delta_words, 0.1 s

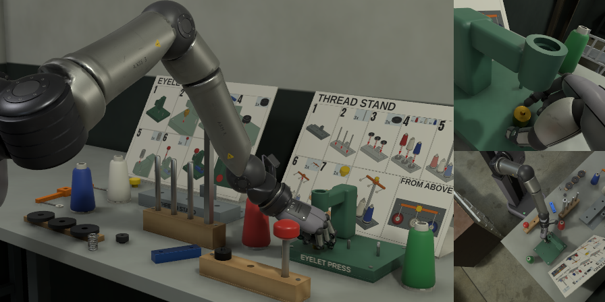R 171 427 1247, 27 83 49, 87 1 -49, 22, tips 13 15 105, 13 63 105, 5 37 60, -8 34 54. Base. Camera 461, 0 20 98, 100 -1 0

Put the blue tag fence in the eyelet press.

R left 3 up 9 near 5 open 1t500500500i500500500m500500502r500500501 B500500500
